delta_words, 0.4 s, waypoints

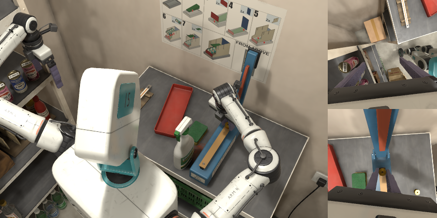R 215 1148 788, 18 97 17, 69 0 -72, 27. L -489 980 924, 0 100 0, 74 0 -67, 128. Camera 1253, -3 79 61, 100 4 0

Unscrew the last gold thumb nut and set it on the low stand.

R right 2 ccw 52 close 10 L right 0 tipaway 0
